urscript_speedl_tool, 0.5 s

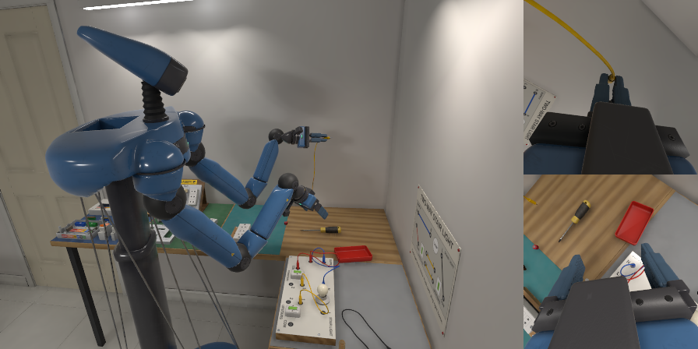R 184 635 1191, 51 76 41, 63 0 -78, 89. L 268 411 1486, 99 9 4, 7 -90 43, 10. Base. Camera 888, -2 36 93, 100 6 0

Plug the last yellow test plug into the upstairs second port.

speedl(in_tool([-0.009, 0.000, 0.014, -0.01, -0.04, -0.01]), a=5) # right
rq_move(14) # right
speedl(in_tool([-0.242, 0.020, -0.028, -0.07, -0.37, 0.53]), a=5) # left
rq_move(255) # left
set_base([0.000, 0.000, 0.000])
